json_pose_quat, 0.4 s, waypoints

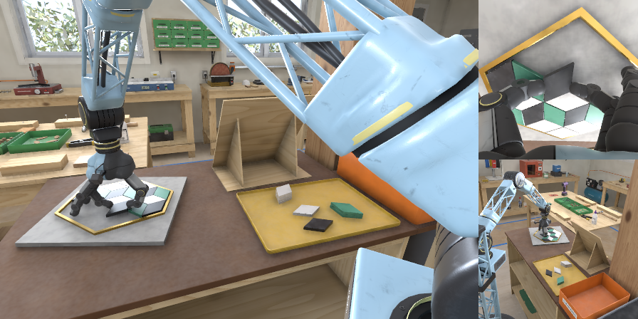R 788 -197 910, 2 0 -100, 88 48 1, 38, tips 0 -33 158, 30 111 168, 0 29 160, -30 111 168. Base. Camera 197 210 1329, 41 -82 -39, -89 -45 1
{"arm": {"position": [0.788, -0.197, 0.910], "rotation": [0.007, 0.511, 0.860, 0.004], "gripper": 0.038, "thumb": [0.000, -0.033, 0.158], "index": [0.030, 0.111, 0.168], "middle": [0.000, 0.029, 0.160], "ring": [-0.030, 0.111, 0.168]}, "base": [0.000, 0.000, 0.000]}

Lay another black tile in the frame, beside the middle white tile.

{"arm": {"position": [0.788, -0.197, 0.908], "rotation": [0.003, 0.511, 0.860, 0.004], "gripper": 0.037, "index": [0.030, 0.111, 0.167]}}
